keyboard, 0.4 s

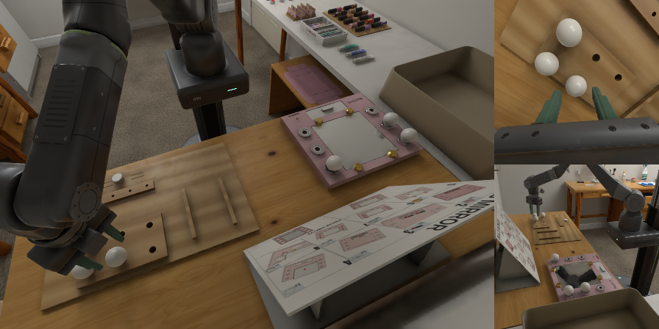R -289 460 133, 0 100 0, 42 0 91, 48. Base. Camera 553, -2 81 59, 100 3 0

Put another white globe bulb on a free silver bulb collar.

> a1 f28 s1
